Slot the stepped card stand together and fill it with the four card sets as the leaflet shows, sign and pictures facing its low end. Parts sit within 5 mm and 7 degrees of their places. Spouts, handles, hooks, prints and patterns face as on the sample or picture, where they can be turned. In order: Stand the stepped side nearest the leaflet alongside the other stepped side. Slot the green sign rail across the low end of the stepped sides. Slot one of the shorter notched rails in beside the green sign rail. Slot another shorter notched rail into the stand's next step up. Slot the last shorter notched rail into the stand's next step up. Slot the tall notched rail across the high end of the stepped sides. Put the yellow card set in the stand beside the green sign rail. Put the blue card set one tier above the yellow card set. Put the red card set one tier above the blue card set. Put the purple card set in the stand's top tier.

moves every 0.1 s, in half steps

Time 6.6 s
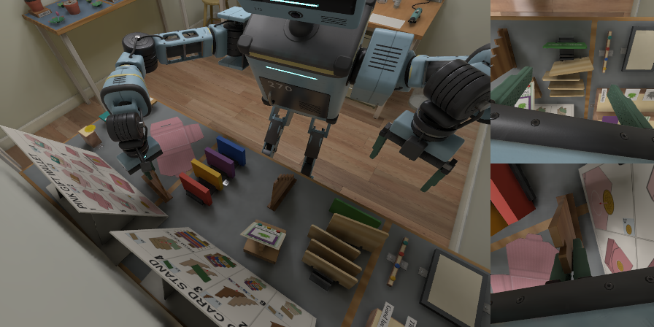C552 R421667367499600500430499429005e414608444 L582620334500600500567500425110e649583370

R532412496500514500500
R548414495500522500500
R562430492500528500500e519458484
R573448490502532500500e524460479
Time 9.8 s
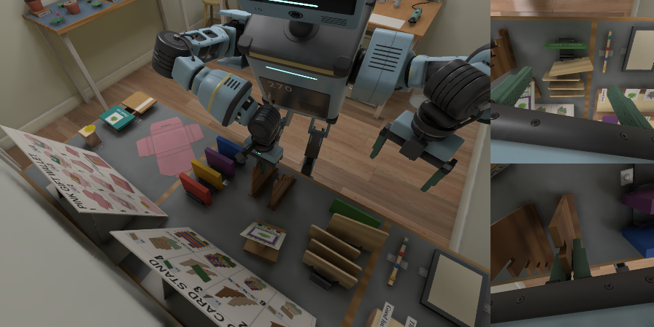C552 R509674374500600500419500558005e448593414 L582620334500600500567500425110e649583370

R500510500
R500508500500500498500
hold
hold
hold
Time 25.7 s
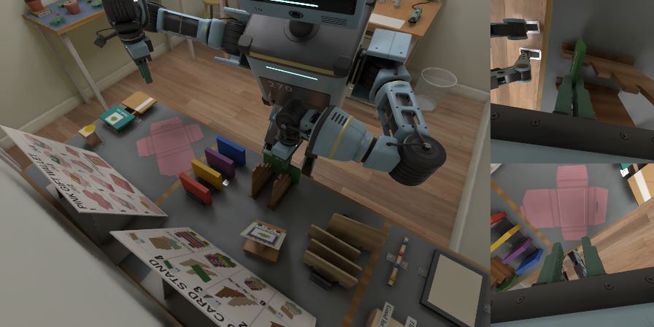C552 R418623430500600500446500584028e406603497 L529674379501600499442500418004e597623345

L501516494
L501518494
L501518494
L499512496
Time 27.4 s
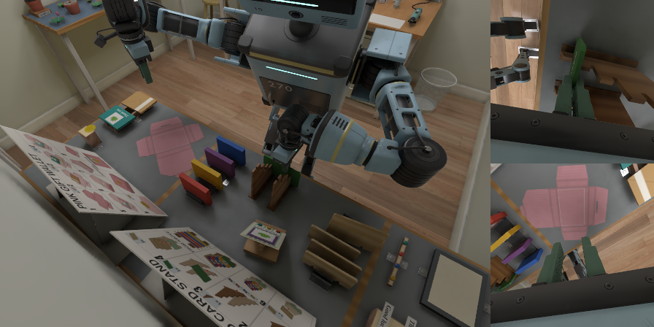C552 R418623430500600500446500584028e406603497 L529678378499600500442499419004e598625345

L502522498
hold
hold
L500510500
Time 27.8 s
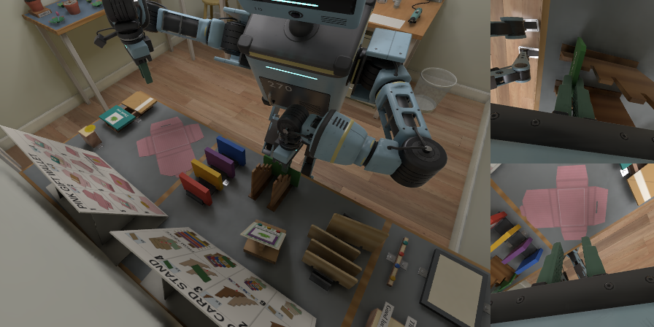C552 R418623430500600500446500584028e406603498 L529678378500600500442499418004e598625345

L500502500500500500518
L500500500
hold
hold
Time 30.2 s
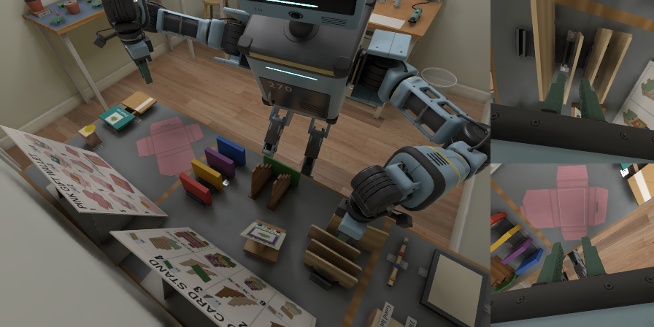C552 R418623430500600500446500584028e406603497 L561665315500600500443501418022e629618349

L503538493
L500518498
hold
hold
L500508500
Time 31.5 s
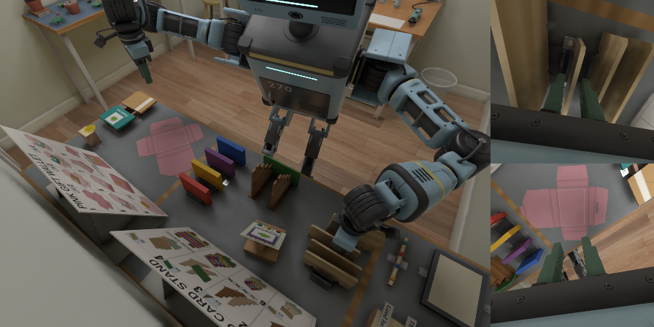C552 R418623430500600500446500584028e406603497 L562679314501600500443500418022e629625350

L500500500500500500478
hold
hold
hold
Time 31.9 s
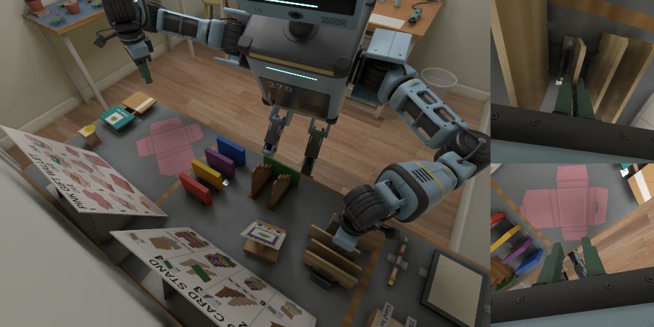C552 R418623430500600500446500584028e406603497 L562679314501600500443500418004e629625350

hold
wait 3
L500486500
L500468500
L500444502e502472500
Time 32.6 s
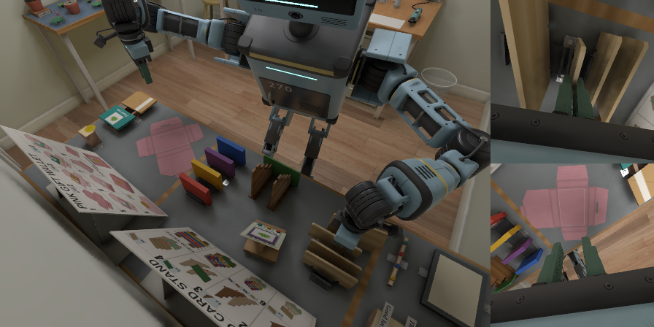C552 R418623430500600500446500584028e406603497 L562674314501600500443500418004e630624350

L499422504
L498406509
L497400517
L493402528
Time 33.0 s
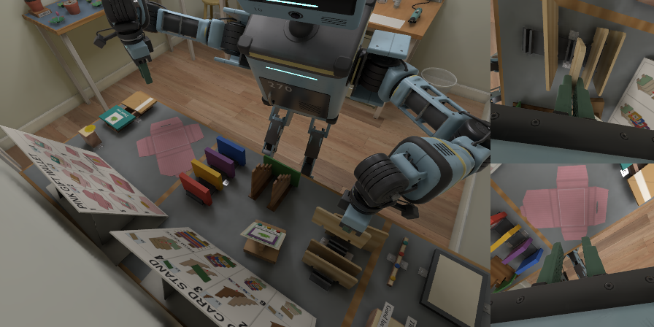C552 R418623430500600500446500584028e406603497 L561653317501600500444500417004e629616349

L490408541e494452501
Re500500500 L485424560500502498500e499446504
L481442579e500444508
L477470592500500498500e500454508
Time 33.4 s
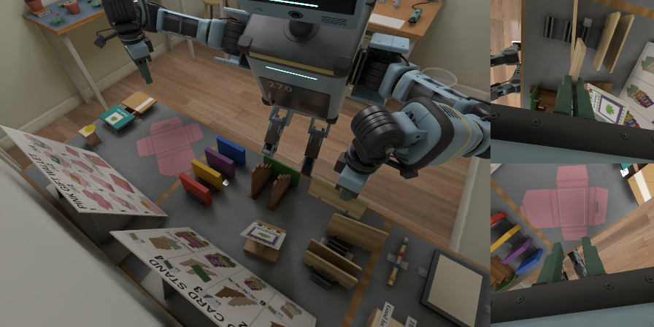C552 R418623430500600500446500584028e406603497 L557638332501600499443500418004e628605350

L474492597
L468506598
L464508597
L455510594500500498500
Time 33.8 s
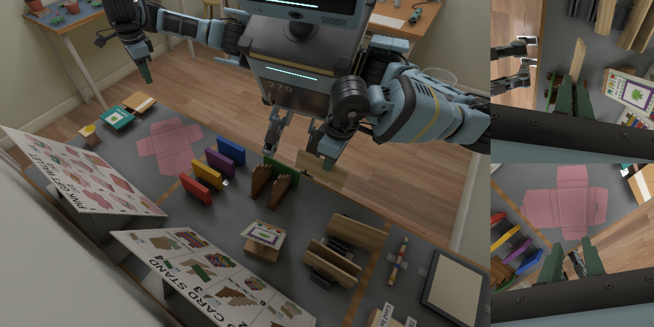C552 R418623430500600500446500584028e406603497 L550639353502600498443499418004e625601350

L446510588e437478490
L434512578
L428514567500502500500
L429534553
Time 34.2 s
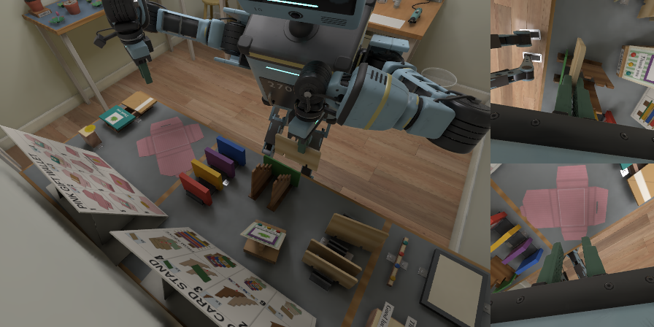C552 R418623430500600500446500584028e406603497 L534642370503600497442499418004e608597348

L435556541
L456572527e450528494
L478576514500500500500e471528496
L493562505
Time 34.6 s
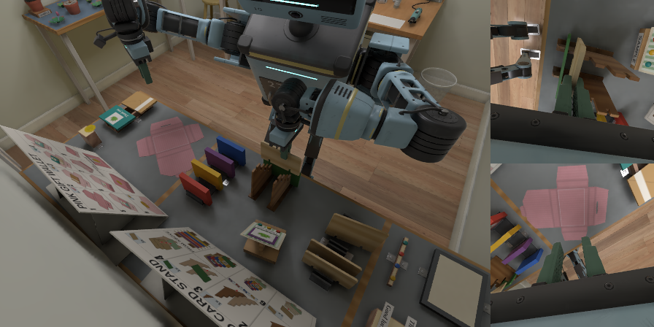C552 R418623430500600500446500584028e406603497 L526658375504600498442500418004e595602346

L498538502
L500518500
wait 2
L500498500
hold
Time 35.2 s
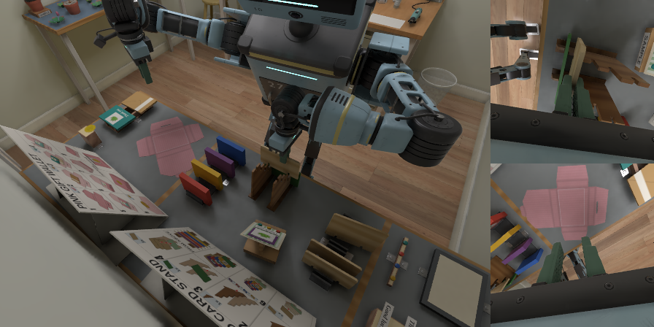C552 R418623430500600500446500584028e406603497 L526661375503600497442500418004e595605346

hold
L500502498
L497504494
L496506493
L497508494
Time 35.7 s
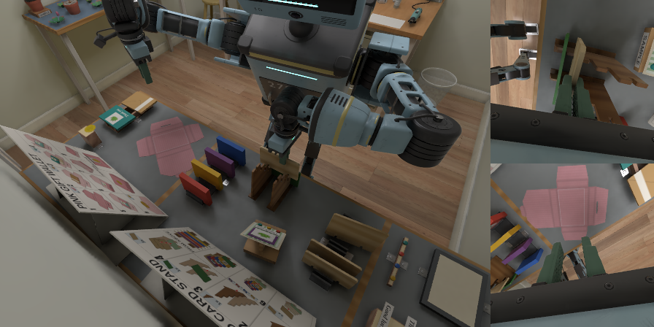C552 R418623430500600500446500584028e406603497 L526662374503600498442500418004e595605346

L497508496
L497508496
L500510498
L500510500
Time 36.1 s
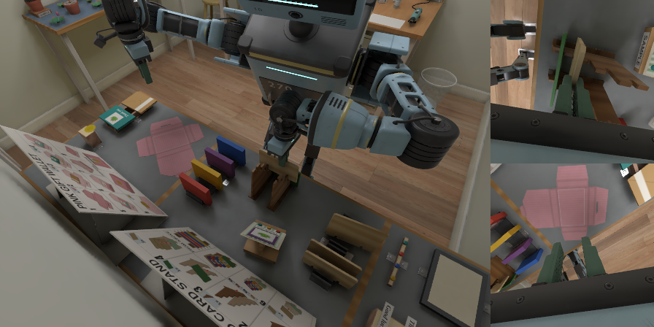C552 R418623430500600500446500584028e406603497 L525664373503600497442500418004e595607345

L500510500
L500512500
L500514500
L500514500
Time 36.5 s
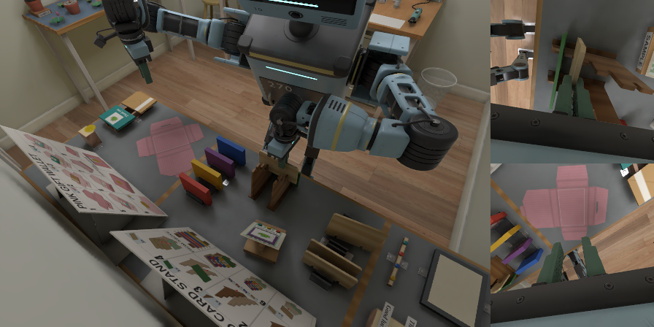C552 R418623430500600500446500584028e406603497 L525666373503600498442500418004e595608345

L500514500
L500514500
L500514500
L502516498
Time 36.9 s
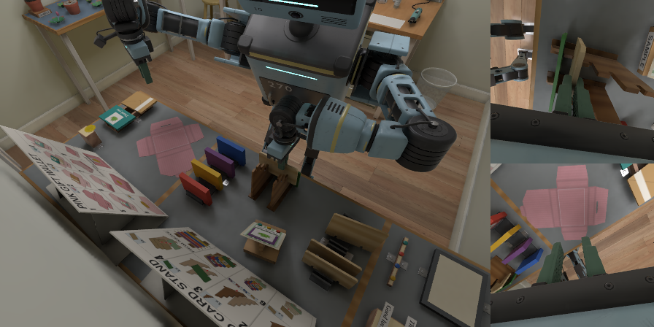C552 R418623430500600500446500584028e406603497 L525667373503600498442500418004e594609345

L500520498
L500524498
L500528498500498498500
L500530498
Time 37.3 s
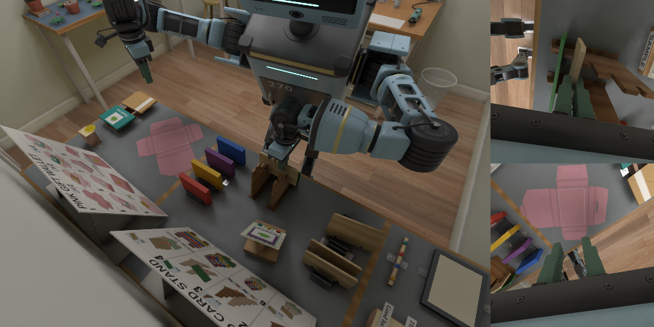C552 R418623430500600500446500584028e406603497 L525668373501600499442500418004e596610345

L500532500498500498500
L500534500498500498500
L500536498500498498500
L498496498500500500500
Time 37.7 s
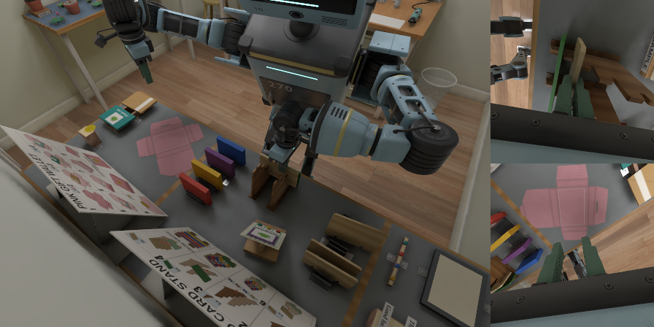C552 R418623430500600500446500584028e406603497 L525671373500600499443500418004e596612345

hold
hold
hold
hold
hold
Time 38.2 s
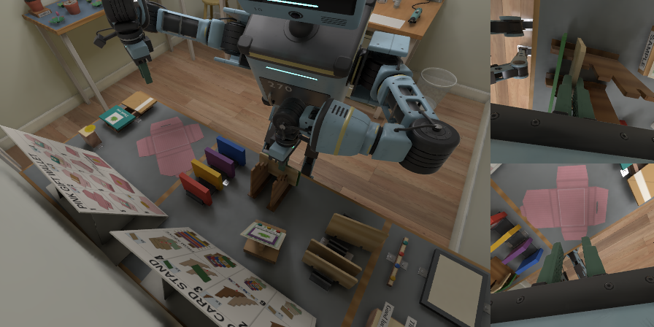C552 R418623430500600500446500584028e406603497 L525668373500600499442499418004e597610345

L498502500
L498506500
L500510498500500500500
L500510498
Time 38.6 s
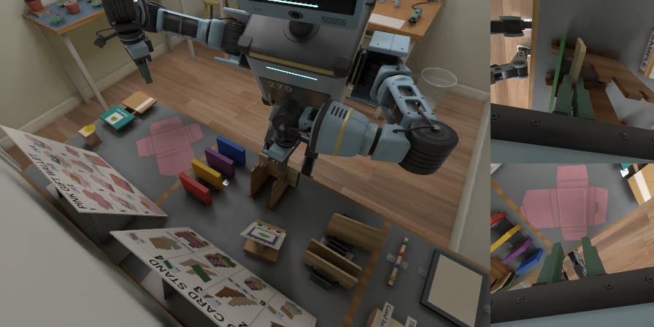C552 R418623430500600500446500584028e406603497 L525669373500600499442500418004e597611345

L500508500
L500508500500500500500
L500510500
L500514500
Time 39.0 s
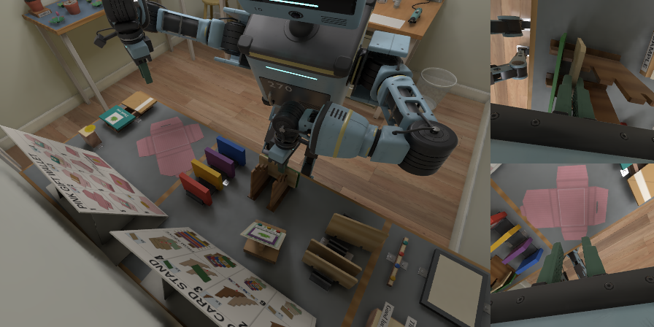C552 R418623430500600500446500584028e406603497 L525671373500600499442499418004e597612345

L500516500
L500518500
L502520500502500500500
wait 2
L502520500500500498500
L502518498499500496500
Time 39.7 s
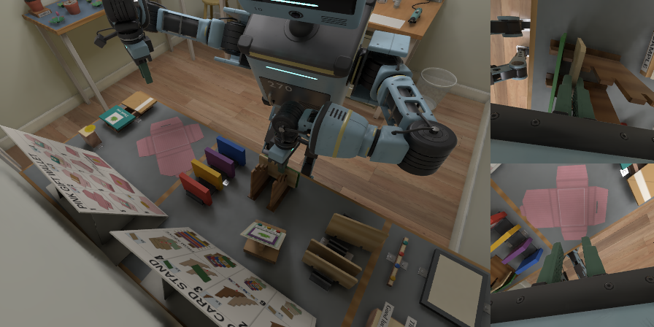C552 R418623430500600500446500584028e406603497 L525671373500600499442499418004e596612345

L502510498500500498500
L500502500500500500518
L500500500
hold
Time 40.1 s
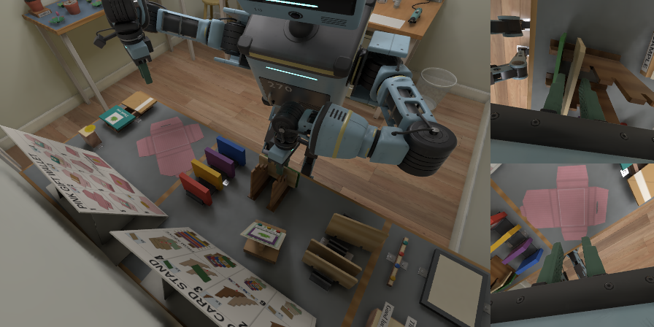C552 R418623430500600500446500584028e406603497 L525671373500600499442499418022e597612345

hold
L500498500
L500486500
L502470500
L505450493
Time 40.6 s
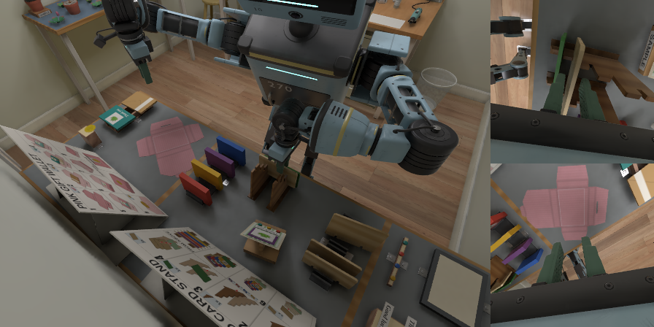C552 R418623430500600500446500584028e406603497 L525667373500600499442499418022e597611345

L509438482e519462502
L520442457
L534458432
L540478415
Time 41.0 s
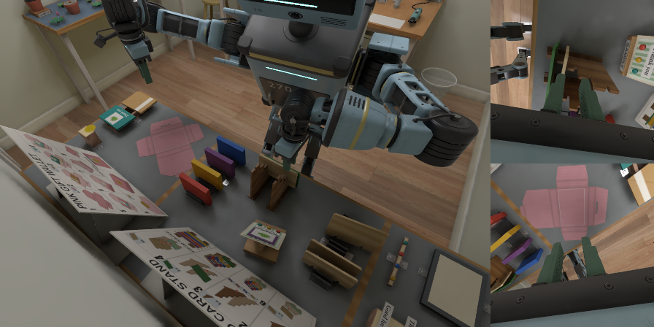C552 R418623430500600500446500584028e406603497 L530655363500600499442499418022e604605346

L543494410
L545502408500500502500e558510505
L545506406e552508506
R500502500 L545506408e540508508
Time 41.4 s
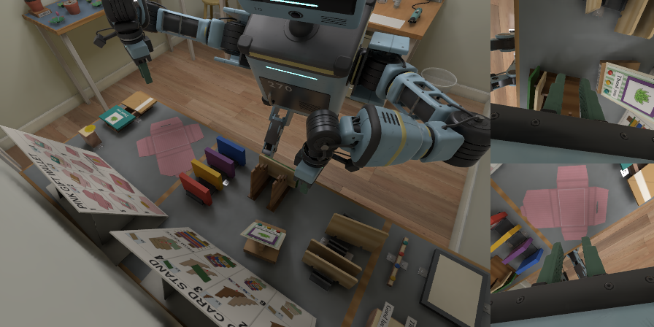C552 R418623430500600500446500584028e406603497 L540655343499600500442499418022e617607347

L545506408e532510506
L545504406e525508505
L545508408e519506504
L543512408500498500500
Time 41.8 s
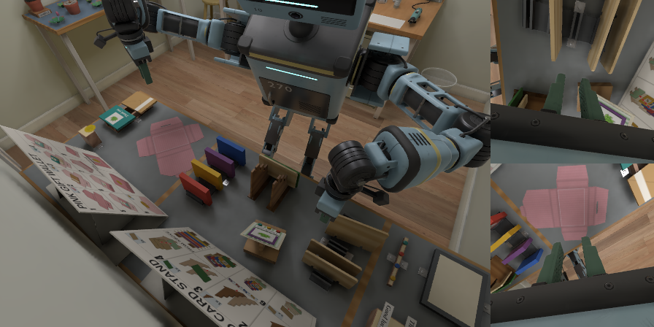C552 R418623430500600500446500584028e406603497 L551657322500600500442500418022e623609348

L543520410
L536538424
L525548442
L514546467
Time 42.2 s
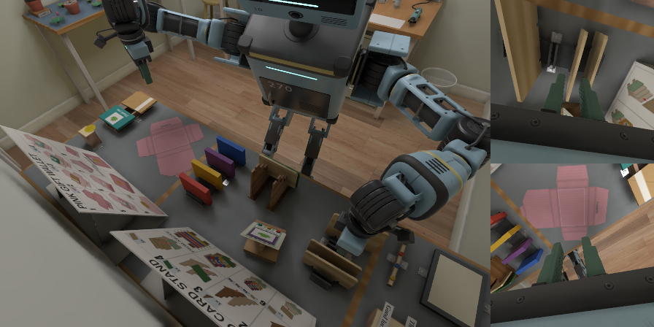C552 R418623430500600500446500584028e406603497 L559664306500600500443500418022e623613348

L506534487
L502518498
L500504500
hold
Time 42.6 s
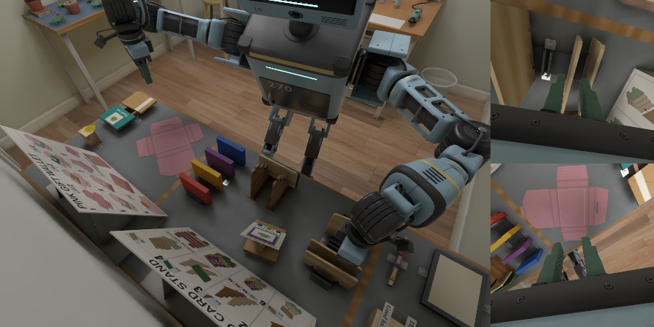C552 R418623430500600500446500584028e406603497 L560669304500600500443500418022e623615348

hold
L498510500
L498520502
L498534502
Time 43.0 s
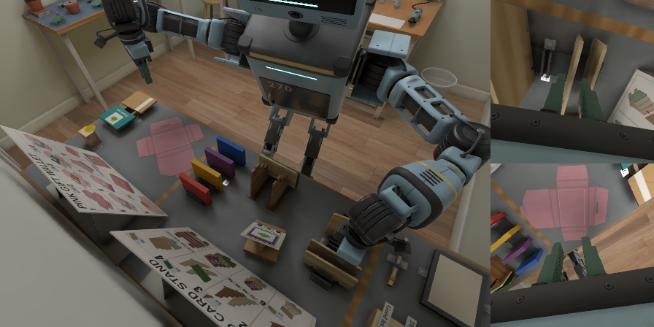C552 R418623430500600500446500584028e406603497 L560672304500600500443500418022e623616348

L500542500500500498500e496510499
L500538500
L500524500
L500514500
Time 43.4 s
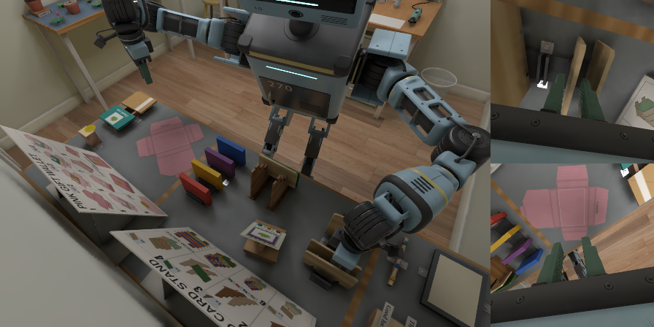C552 R418623430500600500446500584028e406603498 L560679304501600500443500418022e623618347

L500504500
hold
L500498500500500500478
hold
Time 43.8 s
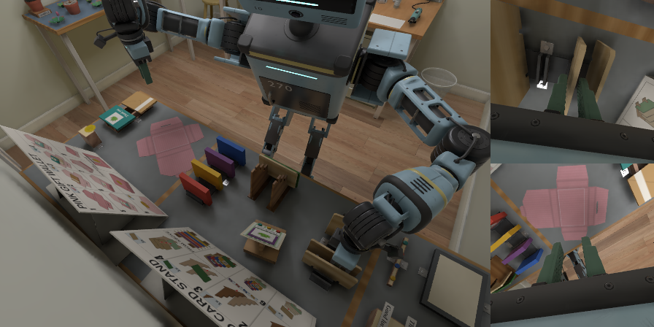C552 R418623430500600500446500584028e406603498 L560679304501600500443500418009e623619347

L500500500
hold
hold
hold
L500488500
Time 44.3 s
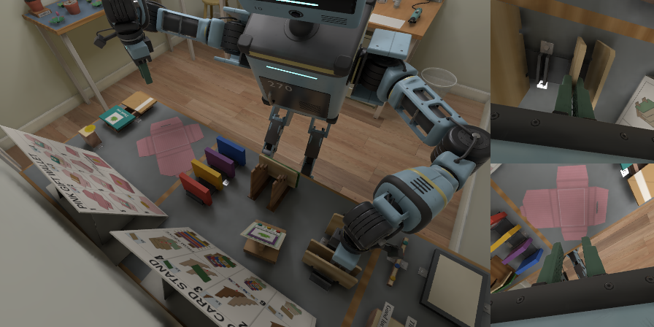C552 R418623430500600500446500584028e406603498 L560679304501600500443500418004e623619347

L500470500
L500444502
L499424504
L496412511e500462502
